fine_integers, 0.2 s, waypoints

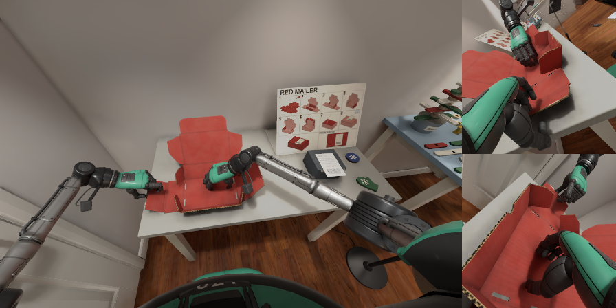R 443 -18 18, 11 0 -99, 8 100 1, 53, tips 15 13 124, 21 81 126, 4 81 125, -12 81 122, -28 83 109. L 443 240 24, 3 -24 -97, -9 97 -24, 29, tips 16 -17 107, 16 -77 107, 6 -44 75, -10 -40 66, -21 -39 60. Base. Head -8 46. Camera 95 -12 608, 66 -10 -75, -14 -99 1
44323,-1806,1801,1177,30313,126,5257,1532,1300,12439,2111,8052,12559,417,8061,12539,-1229,8101,12169,-2770,8327,10940,44341,23985,2419,-1426,30978,-3836,2851,1579,-1675,10686,1616,-7701,10718,616,-4352,7452,-981,-4016,6620,-2093,-3904,5986,0,0,0,-1397,8023

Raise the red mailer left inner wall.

44296,-1942,136,1183,30404,-6,5448,1424,1647,12380,2122,9025,12600,419,8075,12540,-1235,8167,12160,-2777,8341,10929,44589,20320,1358,-1429,30759,-5345,2754,1526,-1651,10611,1606,-7680,10738,616,-4422,7404,-991,-4054,6635,-2106,-3906,5899,1,-7,-3,-1395,8022
